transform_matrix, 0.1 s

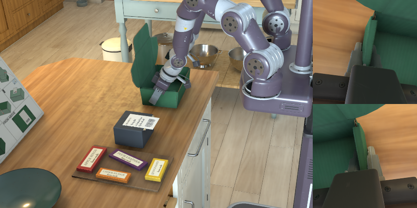R 503 -146 31, 47 2 -88, 4 -100 0, 14. L 492 69 30, 48 2 -88, 4 -100 0, 14. Base. Camera -78 1601 983, 30 -81 -51, -95 -31 -5
right matrix: 0.883 0.036 0.468 0.503 0.032 -0.999 0.017 -0.146 0.469 0.000 -0.883 0.031; gripper: 0.014
left matrix: 0.879 0.035 0.476 0.492 0.031 -0.999 0.017 0.069 0.476 0.000 -0.879 0.030; gripper: 0.014
base: 0.000 0.000 0.000

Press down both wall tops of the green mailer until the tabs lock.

right matrix: 0.888 0.026 0.460 0.502 0.023 -1.000 0.013 -0.146 0.460 -0.001 -0.888 0.017; gripper: 0.011
left matrix: 0.879 0.029 0.476 0.491 0.025 -1.000 0.015 0.069 0.476 -0.001 -0.879 0.016; gripper: 0.010
